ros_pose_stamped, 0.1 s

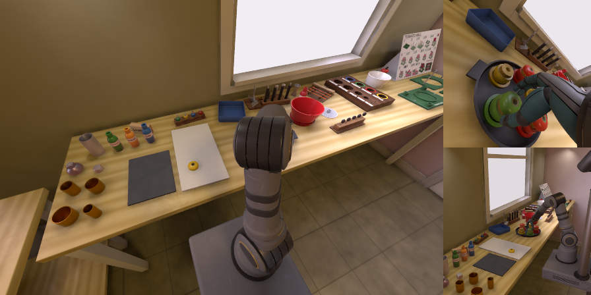R 434 -255 66, 0 0 -100, 84 -54 0, 54, tips 12 6 105, 20 73 106, 6 73 105. Base. Camera 12 130 613, 61 -24 -76, -36 -93 0
pose: {position: {x: 0.4343, y: -0.2547, z: 0.0655}, orientation: {x: 0.878, y: 0.478, z: 0.000, w: 0.000}}
gripper: {position: 0.0542}
thumb: {thumb_x: 0.0123, thumb_y: 0.0062, thumb_z: 0.1046}
index: {index_x: 0.0205, index_y: 0.0730, index_z: 0.1056}
middle: {middle_x: 0.0058, middle_y: 0.0731, middle_z: 0.1054}
base: {forward: 0.0000, left: 0.0000, turn_left: 0.000}

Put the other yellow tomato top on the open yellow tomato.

pose: {position: {x: 0.4347, y: -0.2473, z: 0.0813}, orientation: {x: 0.874, y: 0.486, z: 0.000, w: 0.000}}
gripper: {position: 0.0597}
thumb: {thumb_x: 0.0123, thumb_y: 0.0031, thumb_z: 0.1045}
index: {index_x: 0.0204, index_y: 0.0754, index_z: 0.1055}
middle: {middle_x: 0.0058, middle_y: 0.0756, middle_z: 0.1054}
base: {forward: 0.0001, left: 0.0000, turn_left: 0.000}
